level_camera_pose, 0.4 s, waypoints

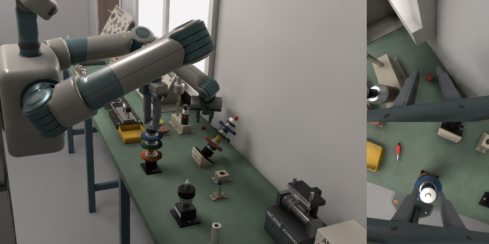R -80 690 1440, 0 100 0, 57 0 -82, 48. L 133 831 1799, 2 80 60, 100 0 -2, 42. Base. Camera 1730, 2 43 90, 100 -5 0
R480672610500600500557500418048 L533708700502580560600500498042 B500500500

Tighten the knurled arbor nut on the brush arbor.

R480672610500600500600500504048
